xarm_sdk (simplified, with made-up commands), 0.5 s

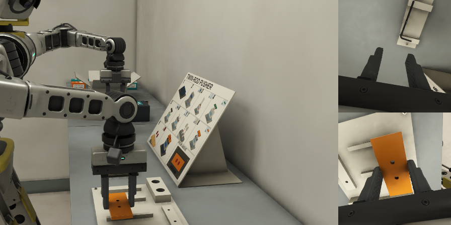R 302 -430 59, 0 0 -100, -100 1 0, 43. L 384 256 142, 0 0 -100, 100 0 0, 40. Base. Camera 193 -1206 436, 26 94 -22, 97 -26 3
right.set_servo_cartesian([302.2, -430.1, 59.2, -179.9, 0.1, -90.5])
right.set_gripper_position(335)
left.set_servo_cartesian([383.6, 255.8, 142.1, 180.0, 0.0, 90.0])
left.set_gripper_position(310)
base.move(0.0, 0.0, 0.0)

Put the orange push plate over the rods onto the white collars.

right.set_servo_cartesian([310.6, -319.6, 132.7, -179.9, 0.0, -90.4])
right.set_gripper_position(289)
left.set_servo_cartesian([383.7, 255.9, 142.0, 180.0, 0.0, 90.0])
base.move(-0.1, 0.0, 0.0)
